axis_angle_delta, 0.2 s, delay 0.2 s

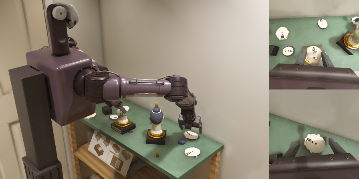R 655 -230 48, 45 21 -87, 42 -91 0, 94. L 442 107 128, 56 -9 -82, -16 -99 0, 47. Base. Camera -513 -1117 948, 60 69 -41, 75 -66 -3

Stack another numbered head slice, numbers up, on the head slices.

right position: 0.0 0.0 0.0
left position: 0.0 0.0 -3.3; rotation: -0.37 -0.39 0.84 0.3; gripper: 4.1
base: 0.0 0.0 0.0
